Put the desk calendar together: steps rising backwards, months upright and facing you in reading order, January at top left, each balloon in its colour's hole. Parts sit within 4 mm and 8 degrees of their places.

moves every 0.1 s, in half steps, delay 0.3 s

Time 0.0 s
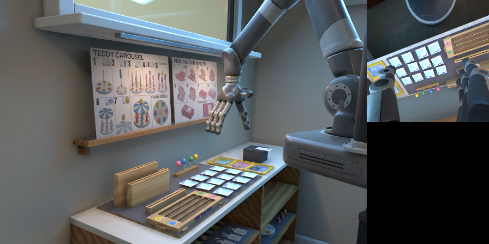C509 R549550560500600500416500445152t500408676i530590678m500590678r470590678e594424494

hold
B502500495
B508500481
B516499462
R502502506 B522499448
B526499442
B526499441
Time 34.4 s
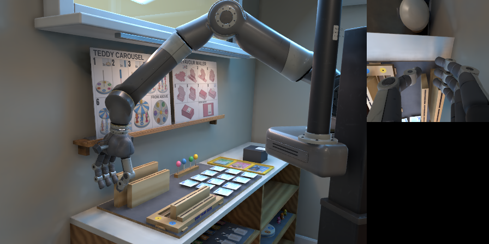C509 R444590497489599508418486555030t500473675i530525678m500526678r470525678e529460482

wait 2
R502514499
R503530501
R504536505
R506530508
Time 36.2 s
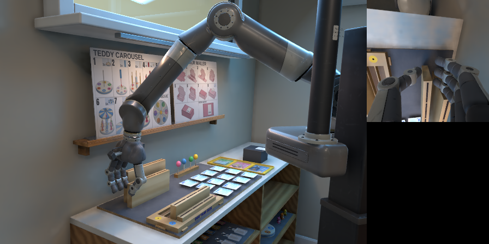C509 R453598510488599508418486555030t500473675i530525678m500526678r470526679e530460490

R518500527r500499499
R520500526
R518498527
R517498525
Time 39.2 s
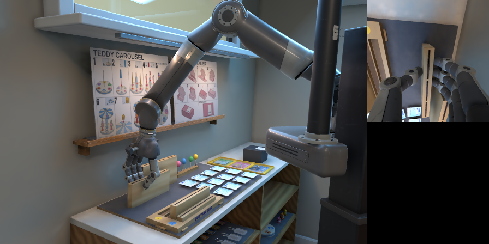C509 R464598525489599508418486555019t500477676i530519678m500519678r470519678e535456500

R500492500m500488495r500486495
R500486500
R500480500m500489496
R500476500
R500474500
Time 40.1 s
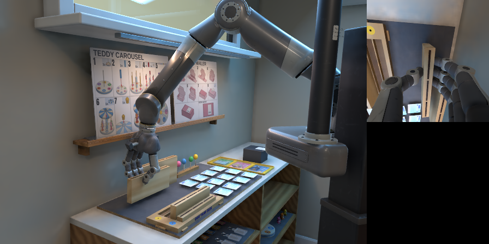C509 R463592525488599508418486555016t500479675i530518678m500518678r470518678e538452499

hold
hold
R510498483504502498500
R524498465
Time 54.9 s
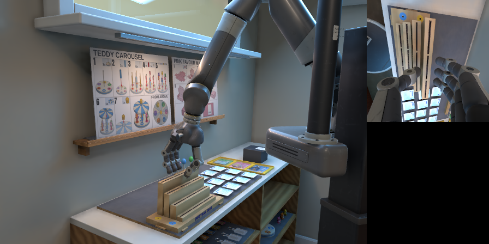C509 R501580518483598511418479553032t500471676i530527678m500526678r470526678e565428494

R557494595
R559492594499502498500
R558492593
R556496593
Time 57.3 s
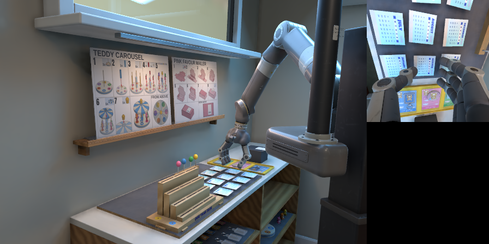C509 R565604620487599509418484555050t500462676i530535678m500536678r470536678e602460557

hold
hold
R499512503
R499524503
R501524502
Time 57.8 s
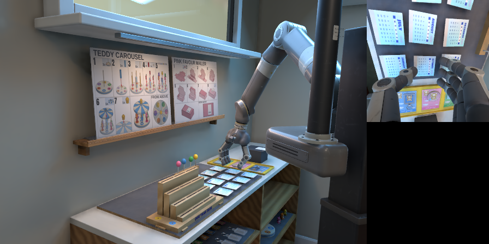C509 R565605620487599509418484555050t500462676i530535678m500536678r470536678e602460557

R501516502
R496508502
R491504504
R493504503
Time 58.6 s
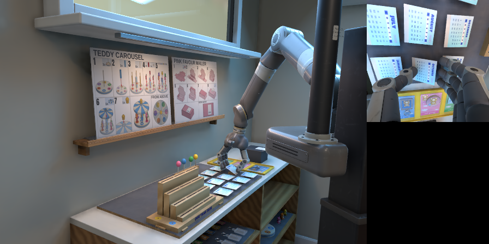C509 R563610621487599508418484555050t500462676i530535678m500536678r470536678e600465560

hold
hold
R504502498t500503500i500496500m500496500r500496500
R507502495501500502500t500512500i500488500m500488500r500488500
R507500495503500503500t500499500i500487500m500487500r500487500
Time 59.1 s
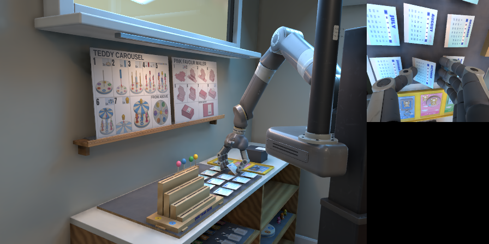C509 R563610621487599508418485555051t500462676i530535678m500536678r470536678e600465560

R506500498503500503500t500497500i500487500m500487500r500487500
R506500498502500504500t500502499i500501499m500501499r500501499
R507500495t500510499i500500499m500501499r500500499
R507500495501500502500t500512498m500501499
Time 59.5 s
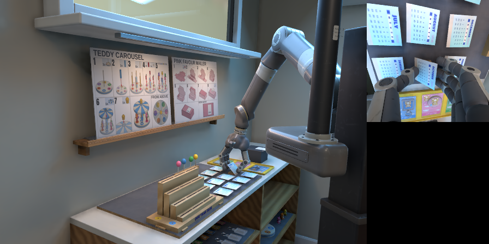C509 R565610620486599510418483555036t500465676i530524679m500525679r470525679e602464560

R505500496501500502500t500504500i500496500m500496500r500496500
R506500498502500504500t500508501
R507500497i500496500m500496500r500496500
R508496494500500500500t500503500i500496500m500496500r500496500
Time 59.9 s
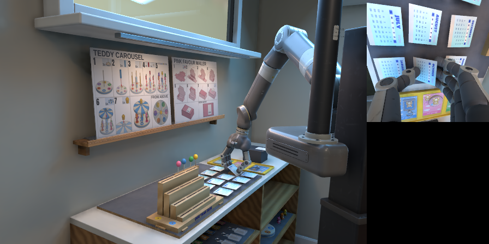C509 R566611620484598510419481555028t500472675i530523678m500524678r470524678e604464560

R507492495499500498500t500499500i500495500m500496500r500496500
R508486494498500496500m500496500r500496500
R512480493498500494500i500496500m500496500r500496500
R513478490i500497500m500496500r500496500
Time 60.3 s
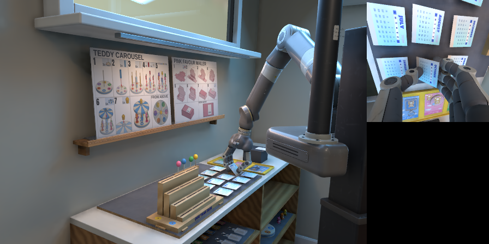C509 R567610619483598511419480555019t500477676i530518678m500519678r470519678e606462559

R515478489497500497500t500503499i500499500m500501500r500500499
R515482489t500503500i500497500m500498500r500497500
R514486492t500505500i500495500m500496500r500496500
R509490496
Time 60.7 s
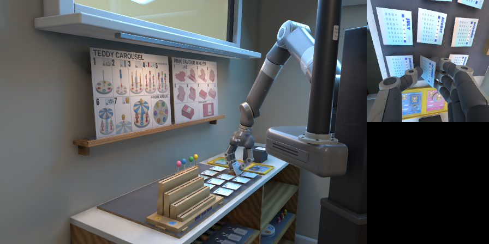C509 R570606617486599510418483555016t500475676i530514678m500515678r470515678e606458556

R504492498t500504500i500495500m500496500r500496500
Rt500504500m500496500r500496500
Rt500504500m500496500r500496500
R500494500t500504500
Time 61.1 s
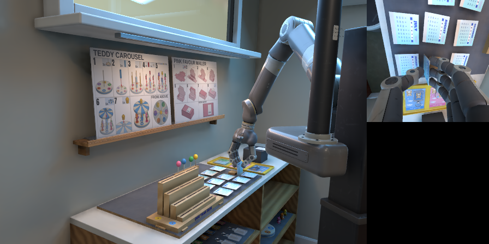C509 R572603615487599509418484556009t500480676i530510678m500511678r470511678e607456555

R500488500t500504500m500498500
R500480500t500504500
R500478500t500501500i500499500
R500484500t500503498i500497499m500498499r500498499
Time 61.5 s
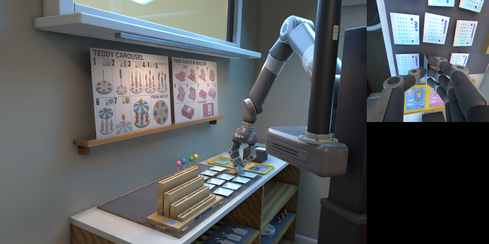C509 R572602615487599509418484556000t500484676i530507678m500507678r470507678e607455554

Rt500506497i500496498m500496498r500496498
Ri500496498
Rt500506498r500496499
R499498498
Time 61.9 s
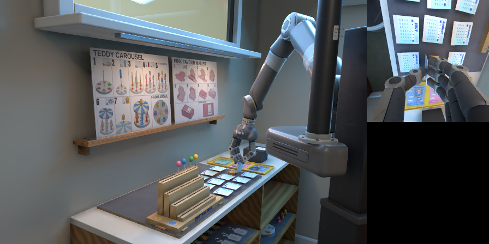C509 R572598615487599509418484556000t500485676i530507678m500507678r470507678e607453553

R495488489
R490478476
R478482450502500499500
R465492424501500497500
R458496409501500497500
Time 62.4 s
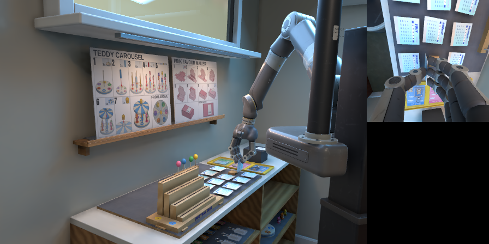C509 R572596614487599509418484556000t500486675i530506678m500506677r470506678e607450551

R457496405501500497500
R458496405
R458496403502500499500
R458496403502500499500
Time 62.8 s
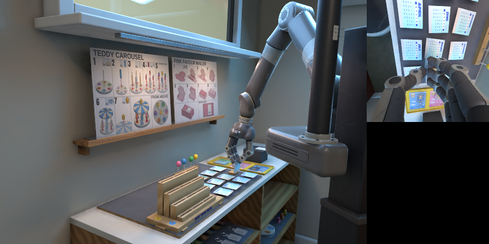C509 R564594597488599510418484555000t500486675i530506678m500506677r470506678e598442542

R456496404501498497500
R456496404
R456496404501500497500
R459496406
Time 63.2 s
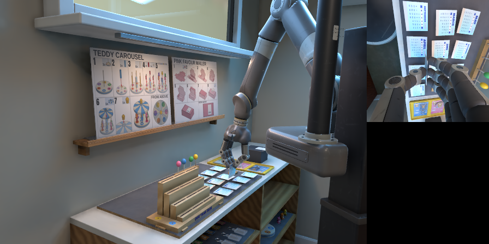C509 R555593575489599512418484555000t500486675i530506678m500506677r470506678e587436531

R459496406
R457498407501500497500
R455498406e448492427
R450498404e455492428
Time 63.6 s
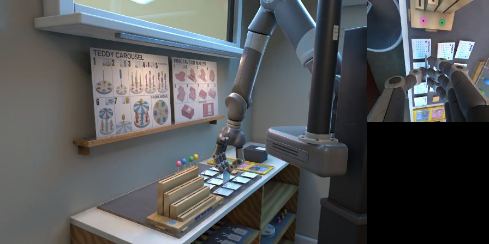C509 R545592554490599513418485555000t500486675i530506678m500506677r470506678e575432517

R449498407502498499500e460496428
R447498409e464498426
R446498410e466502427
R441500410e470504430
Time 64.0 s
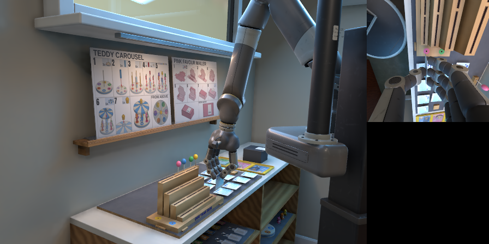C509 R535592534491599514417485554000t500486675i530506678m500506677r470506678e564430500

R442502412e473508433
R442502412e477508436
R440500413e481510441
R444500417e482510444
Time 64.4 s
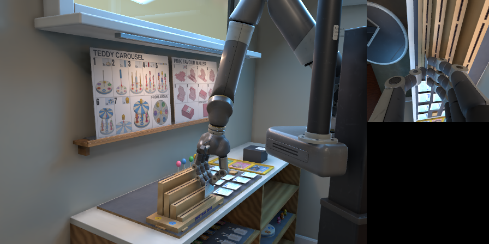C509 R522592514491599514417485554000t500486675i530506678m500506677r470506678e557431484

R449500422e485512450
R458504440e485512461
R474510461500500500500e486514473
R488508481e490510487
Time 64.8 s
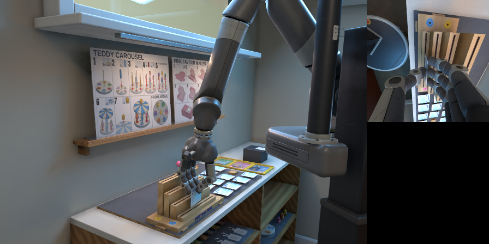C509 R510592495492599514417485554000t500486675i530506678m500506677r470506678e553434471

R495502493e497502497
Re501500502
hold
hold
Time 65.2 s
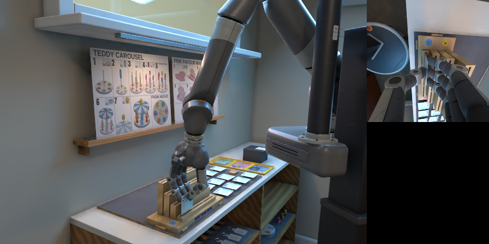C509 R504593487492599515417485554000t500486675i530506678m500506677r470506678e551436467

Rt500506497i500497499m500497499r500496498
hold
hold
R500500500502500499500
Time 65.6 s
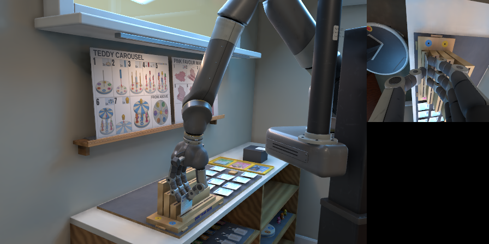C509 R504593487491599514417485554000t500486675i530506678m500506677r470506678e551436467

R500502500503500497500
R499504498505500496500
R497506499
R499506498502500499500
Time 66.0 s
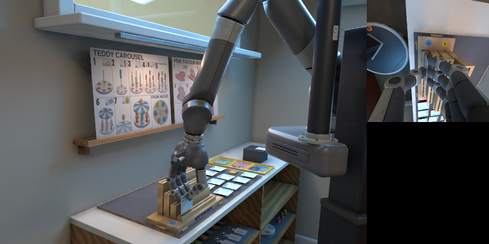C509 R504594487493599515417485554000t500486675i530506678m500506677r470506677e550436466

R500504500
R499504498
R498502496
R499504498498500501500
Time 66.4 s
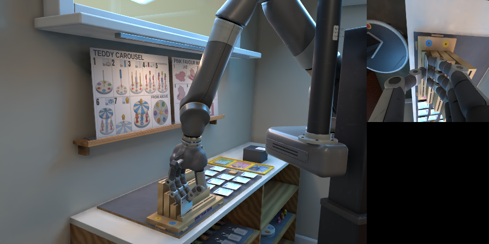C509 R504595487494598517417485553000t500486675i530506678m500506677r470506677e549438464

R503506503494500502500
R505508507490500507500
R506506508489500509500
R506504508488500507500
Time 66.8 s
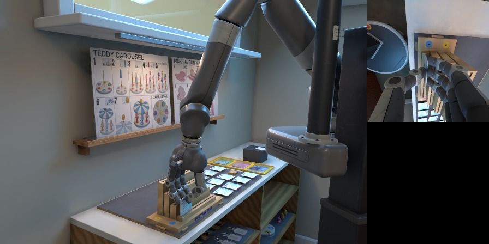C509 R504596487493599515417486554000t500486675i530506678m500506677r470506677e548438465

R502502506
hold
hold
Rt500505498i500497499m500498500r500497499
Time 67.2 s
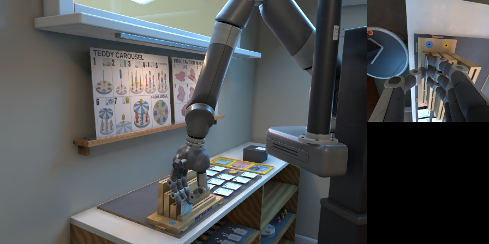C509 R505597488488599508417486555000t500486675i530506678m500506677r470506677e549437475

Rt500502500i500499500m500499500r500499500
R502498499t500499500i500501500m500501500r500501500
Rt500498500i500502500m500502500r500502500
Rt500497500i500503500m500503500r500503500
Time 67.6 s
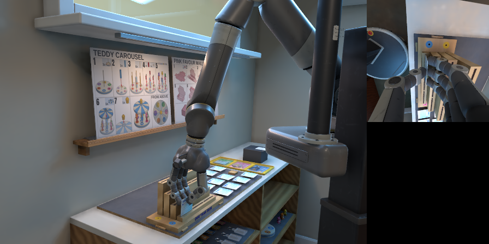C509 R505597488488599508417486555000t500485675i530507678m500506678r470506678e549437475

Ri500503500m500503500r500503500
Ri500506500m500506500r500506500
Rt500501500
Rt500501500i500504500m500504500r500504500
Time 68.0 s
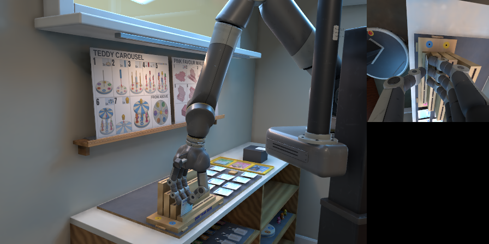C509 R505597488488599508417486555003t500483676i530509678m500509678r470509678e549437475

R502500499
R504500498
hold
hold
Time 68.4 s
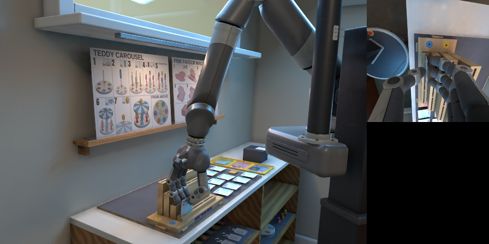C509 R505597488488599508417486555008t500483676i530514678m500514678r470514677e549437475

R500482500
R502464504r500501500
R509452520
R517448543t500495500i500505500m500505500r500505500
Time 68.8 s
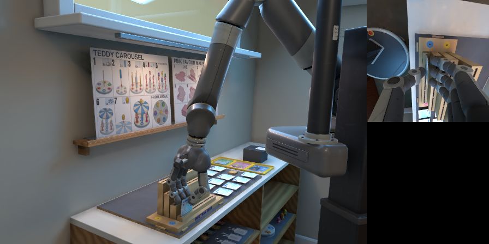C509 R505595488488599508417486555008t500483676i530515678m500514678r470514678e551436475

R523454568t500487500i500513500m500513500r500513500
R529464588t500480500i500518500m500518500r500519500
R534470599500500500500i500516500m500516500r500516500
R534470599
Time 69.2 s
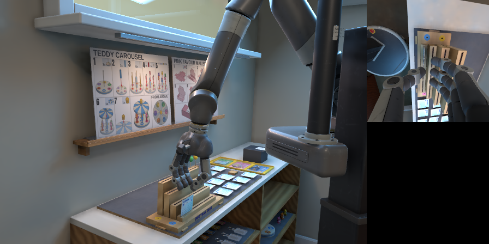C509 R508585497488599508418485555018t500479676i530520678m500519678r470519678e561429481

R532472599m500505500
R531476600i500502500
R526488604
R521500604501502502500
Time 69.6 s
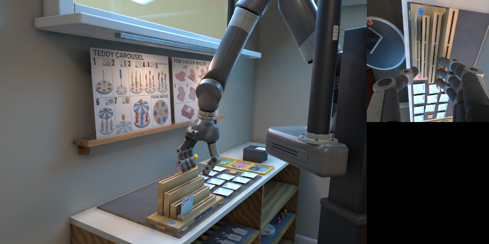C509 R516578519488599508417485554049t500463676i530535678m500535678r470535678e571425493

R515512605
R509522605
R505534602
R502540600
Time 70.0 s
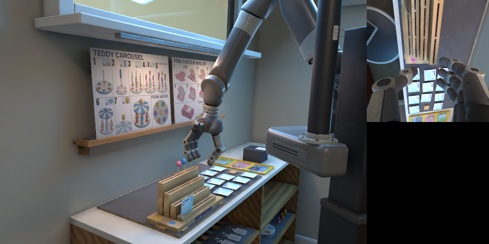C509 R520578542487599508418485555050t500462676i530536678m500536678r470535678e575427506

R499542598
R499542598
R499544598
R498544597
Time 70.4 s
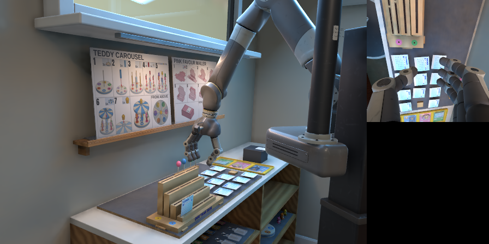C509 R521586564487599508418485555050t500462676i530536678m500536678r470535678e572436522

R500548590
R499550579
R500546550
R500538520
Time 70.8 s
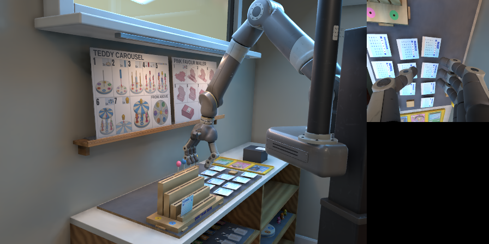C509 R521596585487599508418485555050t500462676i530536678m500536678r470535678e571449537

R499522503
hold
R500500500
hold
